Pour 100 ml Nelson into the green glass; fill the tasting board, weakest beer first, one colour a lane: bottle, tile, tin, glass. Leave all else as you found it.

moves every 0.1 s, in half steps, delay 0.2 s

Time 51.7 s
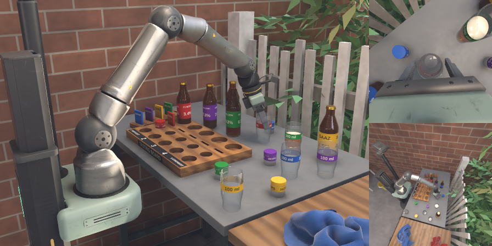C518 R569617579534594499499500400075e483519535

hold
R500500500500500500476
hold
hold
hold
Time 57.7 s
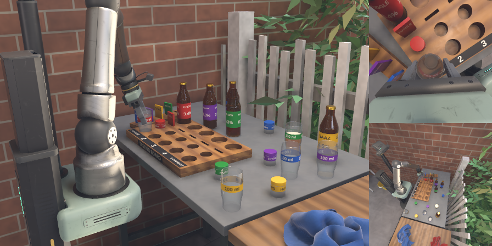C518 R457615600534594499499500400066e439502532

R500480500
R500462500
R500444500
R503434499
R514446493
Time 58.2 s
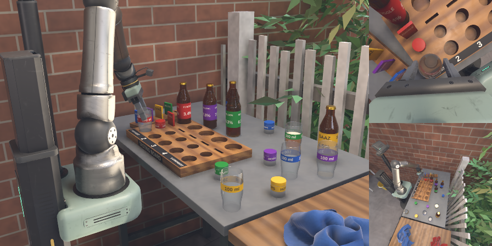C518 R457610600534594499499500400066e438501529

R531464487
R560474474
R582478462
R595478456
R599480457
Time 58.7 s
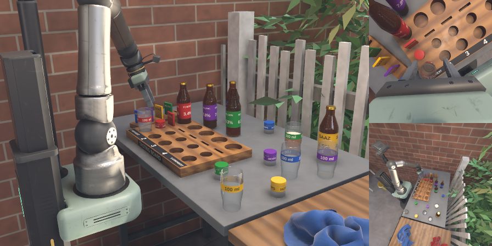C518 R466598596534594500499500400066e436498519

R599482456
R599484456
R599486456
R601486458500500500497
R601486458
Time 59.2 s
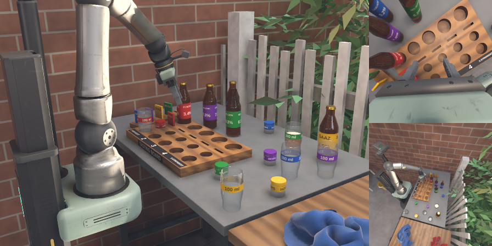C518 R493593584534594500499500400066e437497512

R599488456501500498496
R599488456
R599488456498500499497
R599488456
R598490453500500500497
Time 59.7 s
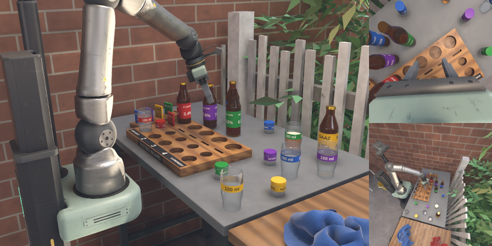C518 R518589573534594500499500400059e442498512

R598488453
R598488453501500498496
R596488452
R597488450
R599488451
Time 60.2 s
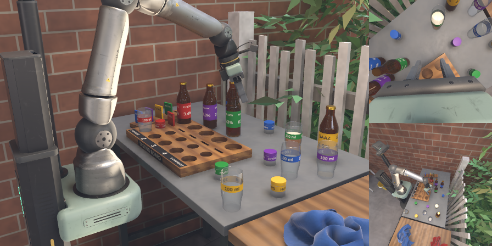C518 R548586559534594500499500400049e453500516

R598486453
R598486453
R598486453
R598484453
R598484455
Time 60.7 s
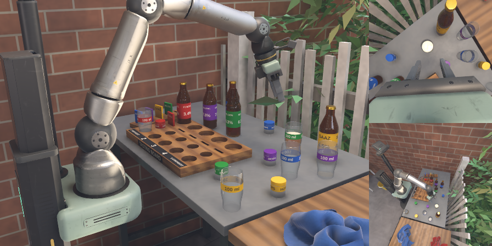C518 R573582547534594500499500400049e470506518

R599484457
R596484459
R583488464
R565494472
R538502485
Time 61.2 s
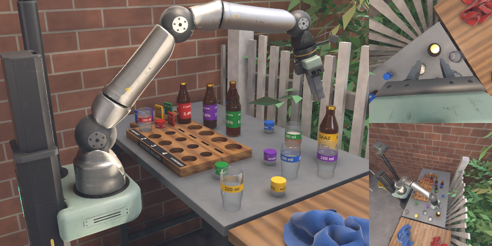C518 R602578533534594500499500400049e491519517

R516508493
R504506501
hold
hold
hold
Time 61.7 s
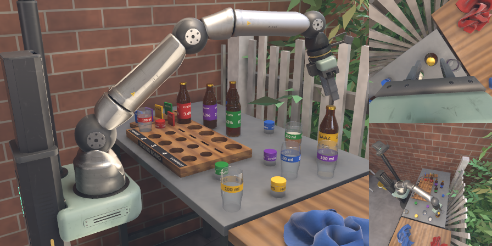C518 R609579530534594500499500400049e500527516

hold
R503510499
R504522500
R504534500
R502540501
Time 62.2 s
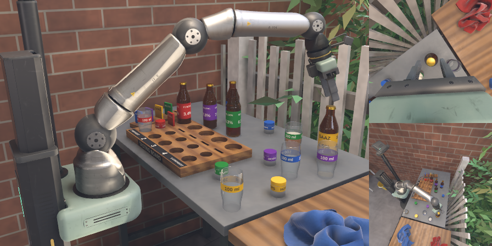C518 R610580530534594500499500400049e500527516

R502538501
R500532500
R500524500
R500518500
R500510500
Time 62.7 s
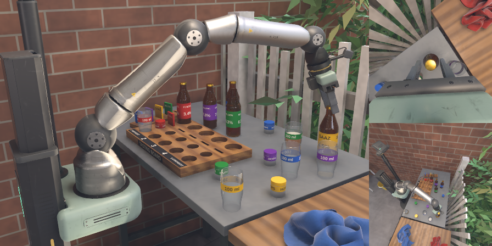C518 R610590530534594500499500400049e501528516

hold
hold
R500500500500500500471
hold
hold
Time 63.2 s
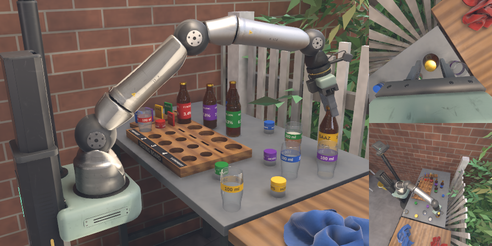C518 R610591530534594500499500400049e501528516

R500502500
hold
hold
R500482500
R497460501
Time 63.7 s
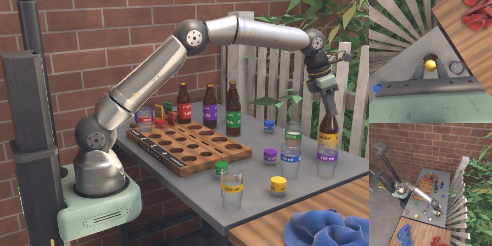C518 R610591530534594500499500400030e501528516

R495426502
R485402505
R470398512
R454404518
R436422526
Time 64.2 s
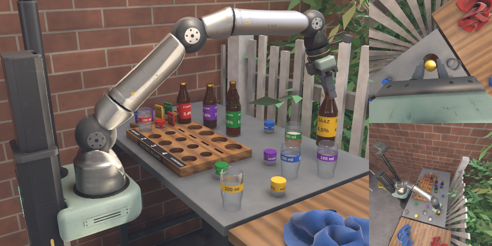C518 R609578531534594500499500400030e499527516

R420444533
R409464544
R407480549
R408492554
R411498557
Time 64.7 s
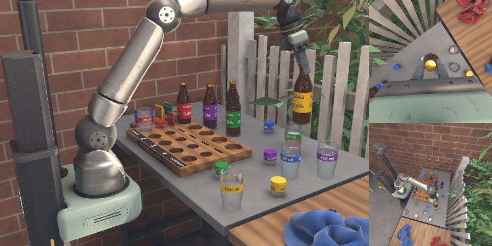C518 R590560539535594500499500400030e482513517

R413506562
R414510565
R418512566
R418516566
R416518566
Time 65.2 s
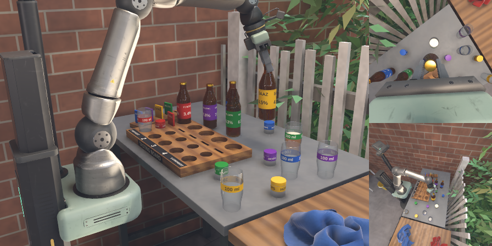C518 R563561557535594500499500400030e463503518

R417518564
R417520564
R415520563
R415520563
R417522564
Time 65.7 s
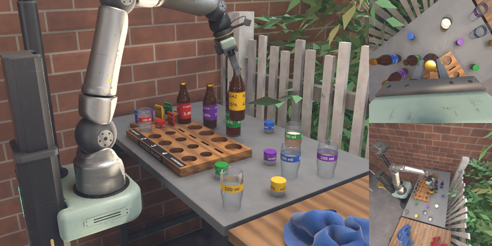C518 R543567573535594500499500400030e452500518

R420524565
R422524566
R421524568
R427526566
R441524556
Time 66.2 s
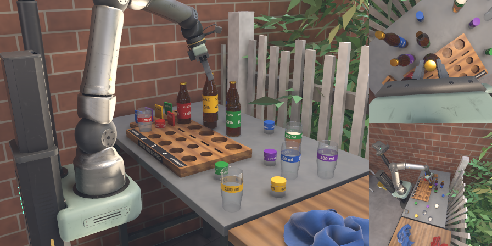C518 R518574593535594500499500400030e447500520

R457520543
R476520523
R491520507
R498512499
hold
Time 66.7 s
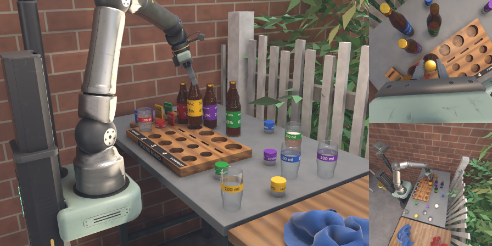C518 R506581605534594500499500400030e447501527

hold
hold
hold
R501500498
R499502497
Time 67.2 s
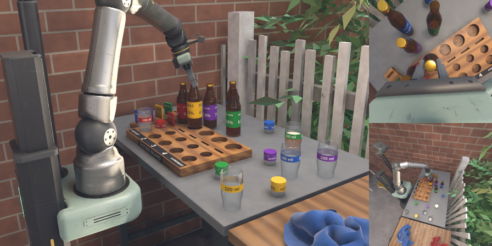C518 R506582605534594500499500400030e447501527

R497504497
R499506497
R500506500
R500508500
R498508499
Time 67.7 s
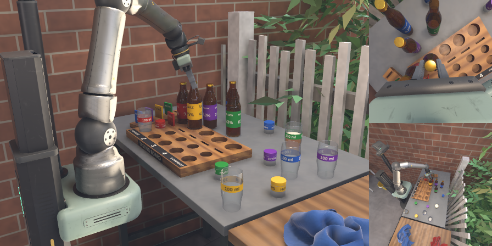C518 R506584604534594500499500400030e447501527

R498506499
R500506500
R500508500
R500508500
R498506499
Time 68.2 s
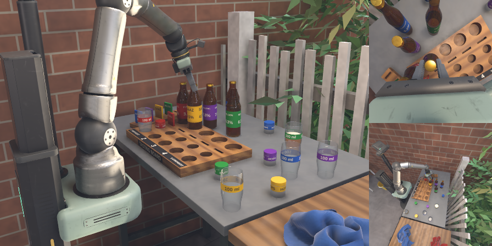C518 R506587604534594500499500400030e447502528

R498504499
hold
hold
R500498500
hold
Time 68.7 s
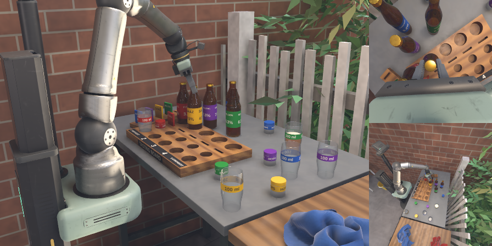C518 R506588604535594500499500400030e447502528

hold
hold
R500500500500500500510
R500500500500500500509
R500502500
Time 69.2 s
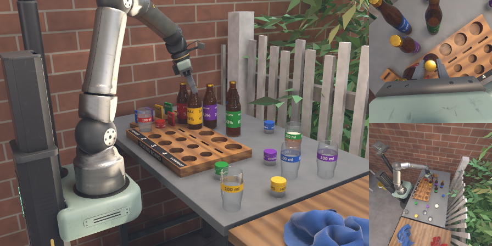C518 R506588604534594500499500400030e448502528

hold
hold
hold
R500498500
R500486500
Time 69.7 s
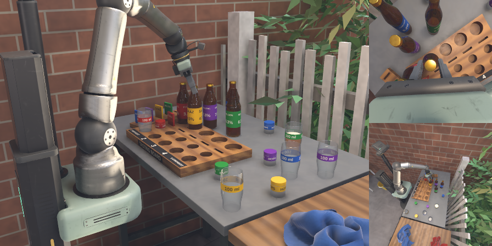C518 R506589604534594500499500400039e448502528

R500472500
R497462501
R494458504
R480460518500498500500
R462464536500492500500
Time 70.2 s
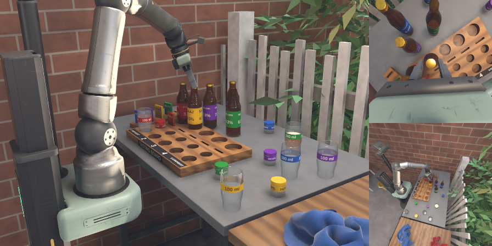C518 R505582604534594500499500400039e447501527

R446468554499482502500
R438474564499474502508
R434494568499468502500
R435514571499466502509
R442532570499466502500
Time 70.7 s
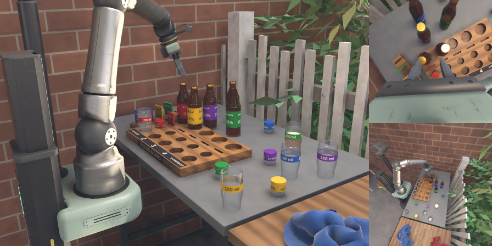C518 R492574617533594505515500401047e445502529

R446544565499464502509
R450556560499464502500
R455562560502466501500
R460568557502466501500
R461570554499466502500
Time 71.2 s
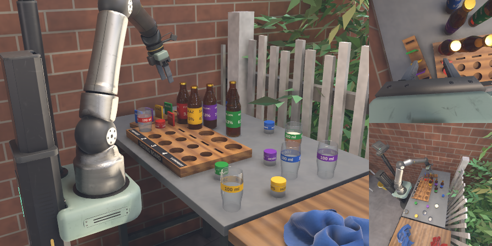C518 R477585635528595514547499411066e446506539

R467570551499474502500
R471566545500482500500
R482552529500490500500
R492536514
R498518506
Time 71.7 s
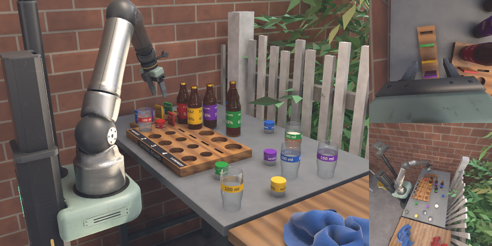C518 R468604649524595520567499425066e449513552

R498506499
hold
hold
hold
R501510498502500501500
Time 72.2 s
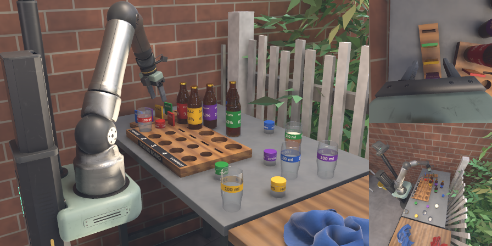C518 R467607650523595520567499426066e449515555

R499524497
R499534497
R499540497
R501538498
R500532500
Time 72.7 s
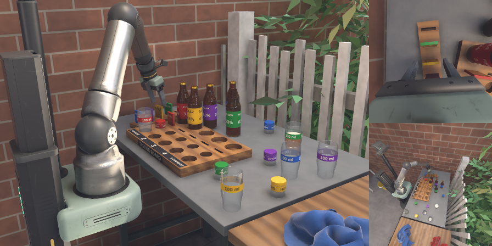C518 R467613649523595521567500426066e449516556

R498526499
R500520500
R500510500
hold
hold
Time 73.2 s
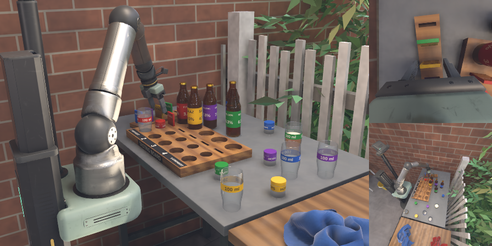C518 R467620649523595521567500426066e449518559

R500500500499500502476
hold
R500500500500500500500
hold
hold
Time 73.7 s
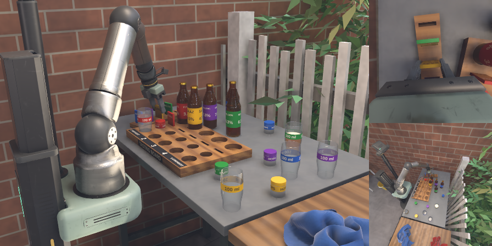C518 R467620649522595521567500426048e450519559

R502500501500500500493
R500500500500500500504
R500500500
hold
hold
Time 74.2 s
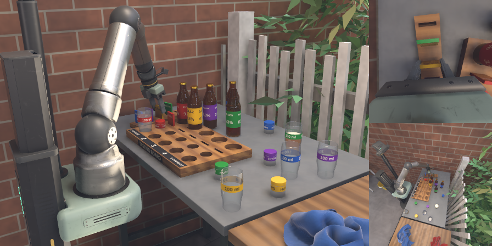C518 R467620649523595521567500426048e450519559

hold
R500484500
R501462498
R502436484
R504422467500502500500
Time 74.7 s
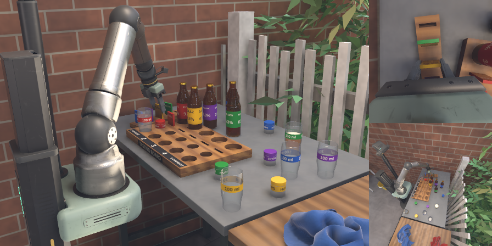C518 R467618649523595521567500426048e449518559

R508424443500506500500
R513438423500510500500
R517454410500512500500
R519468404498510499500
R523482399497510501500
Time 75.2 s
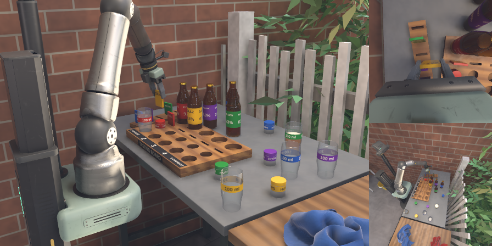C518 R469599635524595520563501422048e447508543

R527494399499512502500
R532512403500512500500
R540528410498510499500
R553540426498510499500
R563548445500510500500
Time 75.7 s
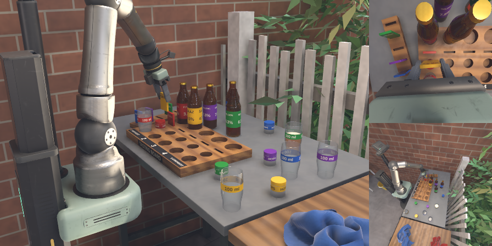C518 R476597610525595518556501417048e441499522

R560548468
R549542485500502500500
R528536494
R509526499
R502514501
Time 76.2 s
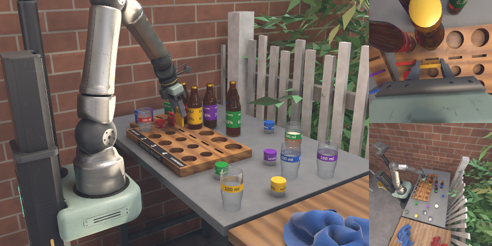C518 R491609597526595516550501413048e444500522

hold
hold
hold
hold
R498502499
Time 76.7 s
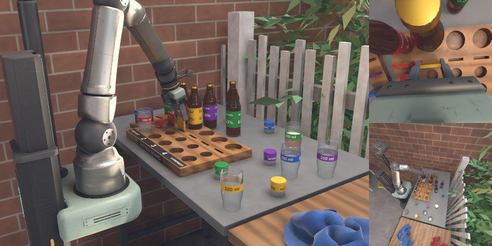C518 R492613597527595516550501413048e446500524

R498504499500502500500
R498506499
R498508499
R500510500
R500510500
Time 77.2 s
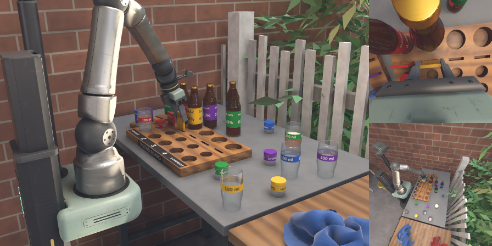C518 R492614597527595516549501413048e446500524

R500510500
R500510500
R500510500
R500510500
R500510500
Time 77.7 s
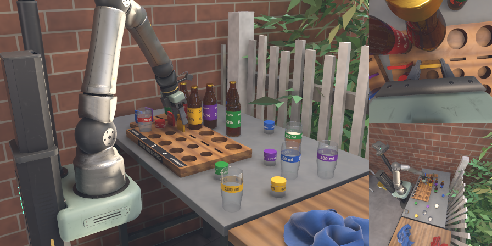C518 R492617597527595516549501413048e447501526

R500510500
R500508500
hold
hold
R500500500500502500510
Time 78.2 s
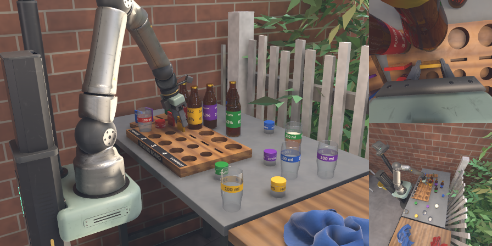C518 R492619597527595516549501413048e448502527

hold
hold
hold
hold
hold
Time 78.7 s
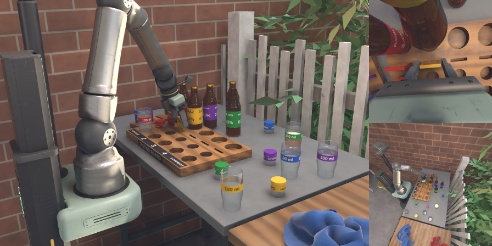C518 R492619597527595515548500413058e448502528

R500490500
R500472500
R501460498
R501458496
R508468480
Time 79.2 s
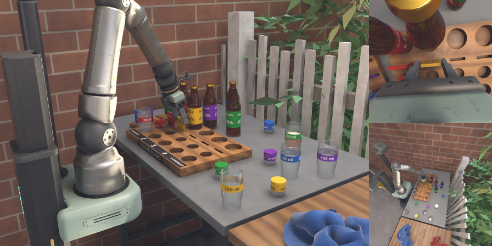C518 R492616597527595515548500412058e447501526

R518480454
R530492430499500502500
R537498412
R543500403497498501500
R545502402497498503500
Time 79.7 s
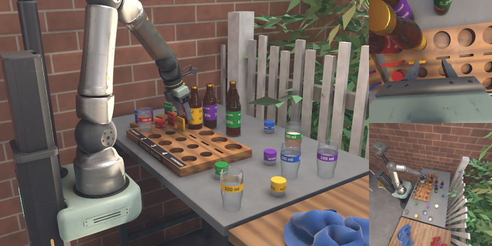C518 R497609585526595515548501413058e443498516

R548506405
R550508406499500504500
R554508407497500503500
R557510406497500503500
R556510408497500503500
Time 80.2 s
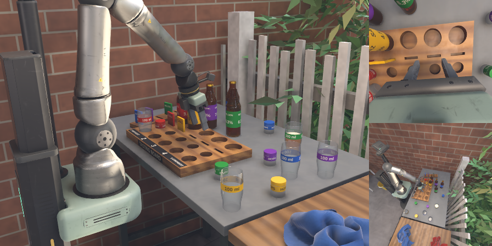C518 R510610558523596514549501413058e440497507

R556508408497500503500
R556506408497500503500
R554504407499500504500
R554502407499500504500
R554502407497500503500
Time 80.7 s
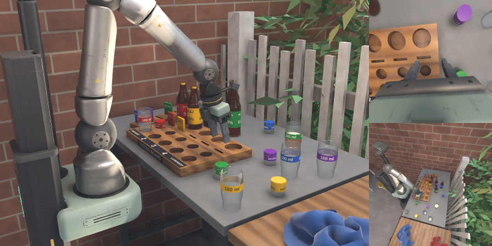C518 R525612533520597512549501413058e445497506

R556502408497500503500
R554502407497500503500
R554500407497500503500
R554500407
R556502408497500501500
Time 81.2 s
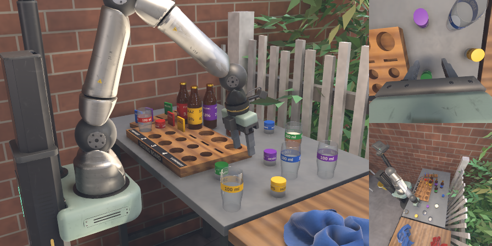C518 R540612507517598510549501413058e457500505

R554502407
R550502419499500502500
R539504434
R527510455
R513512477
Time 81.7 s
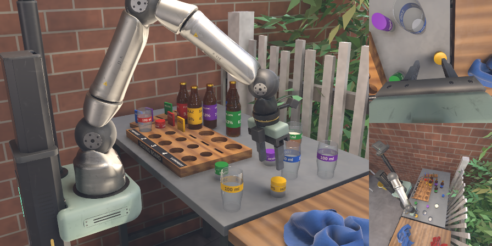C518 R554613483515598509549501413058e472505500

R504510495
R500506500
R500502500
hold
hold
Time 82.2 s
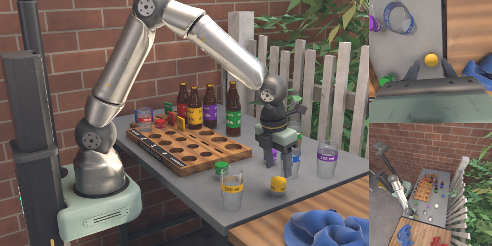C518 R557615479515598509549501413058e476508498

hold
R500512500
R501526498498500499500
R501534498
R498534499
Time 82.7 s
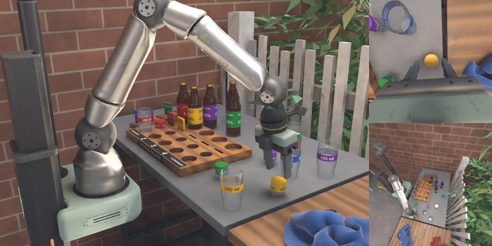C518 R557616479515598509549501413058e477508498

R498532499
R500524500
hold
hold
R500500500500500500478
